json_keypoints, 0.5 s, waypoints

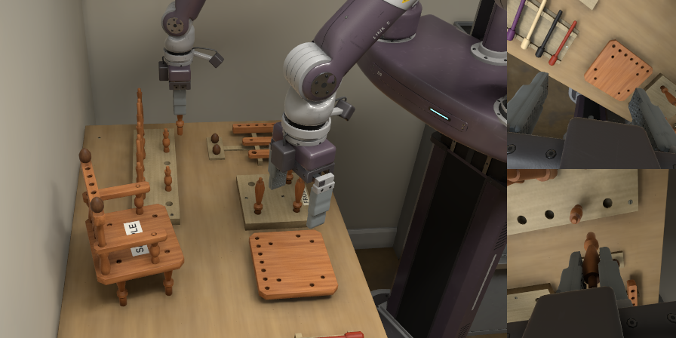R 414 -463 139, 0 0 -100, -41 -91 0, 20. L 494 105 308, 0 0 -100, 0 -100 0, 94. Base. Camera 970 667 925, -45 -65 -61, -84 53 6
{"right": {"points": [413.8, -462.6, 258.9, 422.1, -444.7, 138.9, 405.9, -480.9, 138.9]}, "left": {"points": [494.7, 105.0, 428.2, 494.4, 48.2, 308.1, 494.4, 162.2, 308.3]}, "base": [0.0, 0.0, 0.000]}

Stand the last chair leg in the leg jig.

{"right": {"points": [350.9, -292.1, 251.9, 354.6, -282.3, 132.0, 346.5, -300.5, 131.9]}, "left": {"points": [494.7, 105.4, 428.2, 494.6, 48.5, 308.2, 494.6, 162.5, 308.2]}, "base": [0.1, 0.0, 0.000]}
